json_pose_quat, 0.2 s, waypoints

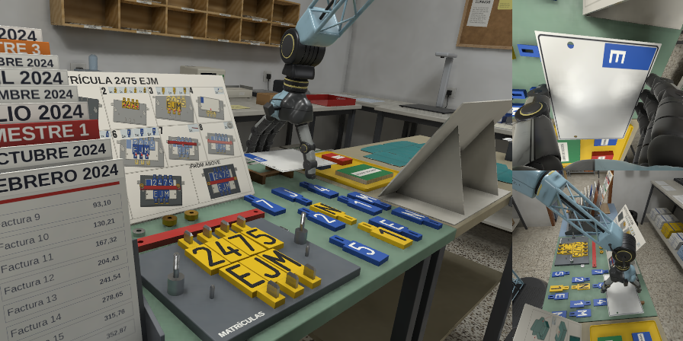R 930 -66 70, 9 2 -100, 95 29 9, 152, tips 0 -93 175, 30 88 177, 0 87 178, -30 86 179. Base. Camera 97 511 335, 82 -49 -29, -49 -87 9
{"arm": {"position": [0.930, -0.066, 0.070], "rotation": [0.031, 0.597, 0.801, 0.034], "gripper": 0.152, "thumb": [0.000, -0.093, 0.175], "index": [0.030, 0.088, 0.177], "middle": [0.000, 0.087, 0.178], "ring": [-0.030, 0.086, 0.179]}, "base": [0.000, 0.000, 0.000]}

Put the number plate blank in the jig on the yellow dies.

{"arm": {"position": [0.884, -0.075, 0.076], "rotation": [0.027, 0.599, 0.800, 0.031], "gripper": 0.141, "thumb": [0.000, -0.055, 0.185], "index": [0.030, 0.065, 0.182], "middle": [0.000, 0.064, 0.182], "ring": [-0.030, 0.069, 0.184]}}
